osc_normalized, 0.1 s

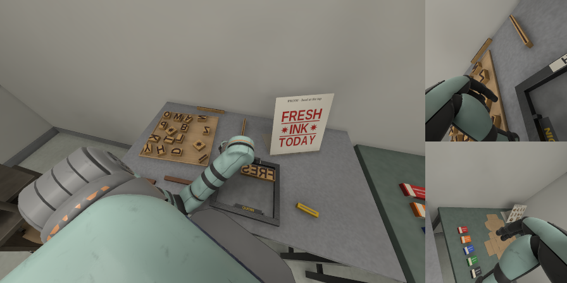R 399 -306 1459, 0 0 -100, 77 -64 0, 81, tips 13 -10 103, 18 89 104, 3 90 105. L 353 204 958, -16 16 -97, -72 -70 1, 38, tips 12 -5 104, 13 -73 105, 5 -37 62. Base. Head 35 50. Camera 72 42 1473, 50 37 -78, 58 -81 -2

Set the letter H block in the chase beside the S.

[0.000, 0.003, 0.001, 0.000, 0.000, 0.000, -1.00, 0.000, 0.000, 0.000, 0.000, 0.000, 0.000, 0.000, 0.000, 0.000, -0.046, 0.133, -0.007, 0.000, 0.005, 0.025, 0.07, 0.000, 0.000, 0.000, 0.000, 0.000, 0.000, 0.000, 0.000, 0.000, 0.000, 0.000, 0.000, 0.000, 0.000]
